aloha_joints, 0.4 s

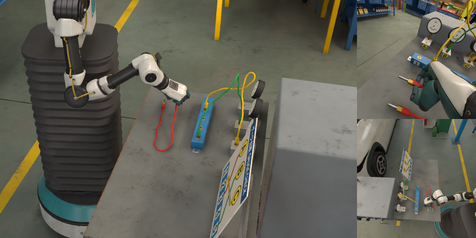R joints -1 12 125 22 -81 22, 430 -208 45, 3 36 -93, 100 -10 -1, 3, tips 18 33 106, 19 58 107, 6 44 63, -10 41 57, -21 41 52. Torso joints 352. Base. Camera 412 -1885 1214, 1 80 -60, 100 1 3
[-0.014, 0.208, 2.179, 0.385, -1.408, 0.387, 0.03, 0.018, 0.033, 0.106, 0.019, 0.058, 0.107, 0.006, 0.044, 0.063, -0.010, 0.041, 0.057, -0.021, 0.041, 0.052, 0.352, 0.000, 0.000, 0.000]

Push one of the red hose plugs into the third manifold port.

[-0.003, 0.224, 2.196, 0.407, -1.406, 0.222, 0.00, 0.019, 0.040, 0.103, 0.020, 0.052, 0.104, 0.006, 0.044, 0.063, -0.010, 0.042, 0.056, -0.021, 0.041, 0.051, 0.352, 0.000, 0.000, 0.000]
